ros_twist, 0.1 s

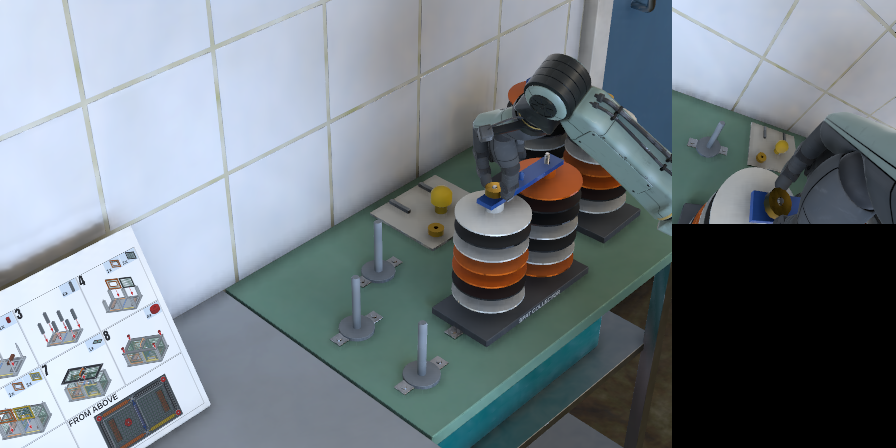R 471 186 254, 0 0 -100, 97 -23 0, 12, tips 9 35 147, 23 78 151, 8 54 76, -13 51 68. Base. Camera -613 1114 1213, 70 -41 -59, -53 -85 -3

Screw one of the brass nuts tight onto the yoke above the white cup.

twist: {linear: {x: -0.003, y: 0.000, z: 0.060}, angular: {x: 0.00, y: 0.00, z: 0.00}}
gripper: {position: 0.018}
thumb: {thumb_x: 0.014, thumb_y: -0.034, thumb_z: 0.000}
index: {index_x: -0.010, index_y: 0.044, index_z: -0.011}
middle: {middle_x: 0.000, middle_y: -0.010, middle_z: 0.031}
ring: {ring_x: 0.000, ring_y: -0.010, ring_z: 0.021}
cmd_vel: {linear: {x: 0.000, y: 0.000}, angular: {z: 0.00}}
